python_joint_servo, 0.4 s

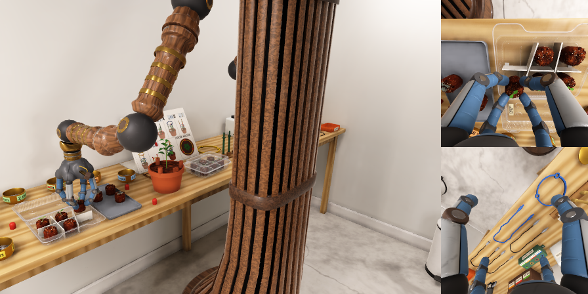R joints 17 52 88 99 -52 -97 -109, 280 -777 257, 1 0 -100, 100 -7 1, 195, tips 0 -110 179, 109 0 179, 0 109 179, -109 0 179. L joints -67 -39 67 99 36 -83 -45, 421 520 71, 0 0 -100, -70 71 0, 38, tips 0 28 179, 30 0 179, 0 -29 179, -29 0 179. Torso joints 595. Base. Camera -740 989 702, 64 -70 -33, -73 -68 3
right.servo_j([0.294, 0.906, 1.544, 1.725, -0.905, -1.688, -1.902])
right.gripper.move(0.195)
right.move_thumb(0.000, -0.110, 0.179)
right.move_index(0.109, 0.000, 0.179)
right.move_middle(0.000, 0.109, 0.179)
right.move_ring(-0.109, 0.000, 0.179)
left.servo_j([-1.176, -0.681, 1.174, 1.732, 0.628, -1.452, -0.778])
left.gripper.move(0.038)
left.move_thumb(0.000, 0.028, 0.179)
left.move_index(0.030, 0.000, 0.179)
left.move_middle(0.000, -0.029, 0.179)
left.move_ring(-0.029, 0.000, 0.179)
torso.move(0.595)
base.move(0.000, 0.000, 0.000)

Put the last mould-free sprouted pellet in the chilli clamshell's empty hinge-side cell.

left.servo_j([-1.190, -0.676, 1.187, 1.677, 0.629, -1.414, -0.806])
left.gripper.move(0.023)
left.move_thumb(0.000, 0.024, 0.177)
left.move_index(0.023, 0.000, 0.176)
left.move_middle(0.000, -0.023, 0.177)
left.move_ring(-0.023, 0.000, 0.176)
